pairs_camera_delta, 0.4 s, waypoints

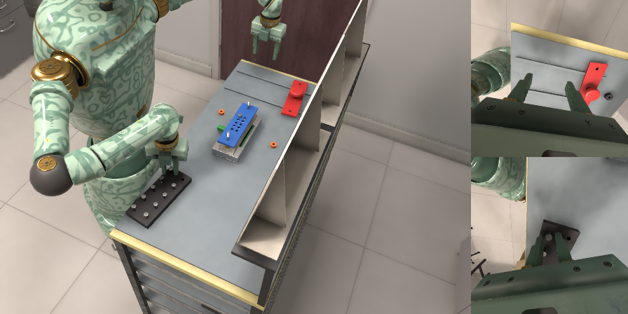R -193 37 1167, -5 63 77, 100 7 0, 24. L 107 -373 1418, -5 64 77, 90 36 -23, 65. Base. Camera 984, 4 -63 -77

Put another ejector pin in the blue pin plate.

R: position x=+0 y=+1 z=+2 grip=-14 | L: position x=+1 y=+0 z=+0 rotation rx=+0.3 ry=+0.0 rz=-0.5 | base forward=+0 left=+0 turn_left=+0.0
